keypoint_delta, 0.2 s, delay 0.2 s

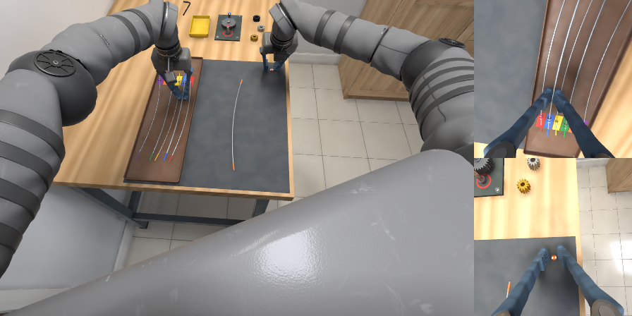R 122 588 675, -2 93 37, 100 0 5, 18. L -179 589 543, 0 100 -1, -100 0 2, 2. Camera 605, 0 89 47, 100 0 0

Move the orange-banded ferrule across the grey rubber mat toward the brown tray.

R500503501509500500491500499 L500501500495499501505499500
